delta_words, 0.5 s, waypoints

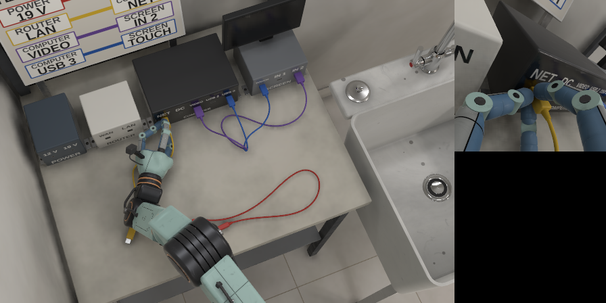R -152 1403 619, 14 8 99, 99 -4 -13, 5, tips 0 -5 143, 12 6 145, -13 5 146. Base. Camera 1454, 1 93 36, 100 -1 0

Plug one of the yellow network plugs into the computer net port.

R left 3 up 2 near 9 tipnear 3 ccw 1 tipright 1 open 22t500481505i505505501m495506501 B500500500
